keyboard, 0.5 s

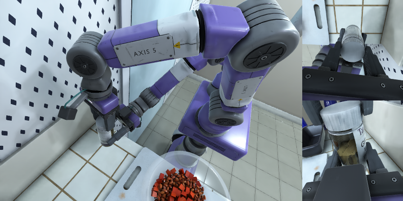R -98 476 256, -67 18 -72, -74 0 68, 52. L -94 389 260, 1 100 0, -77 0 64, 48. Camera 600, 10 73 68, 99 -13 0

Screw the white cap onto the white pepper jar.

R> x10 L> d1 e4 x8
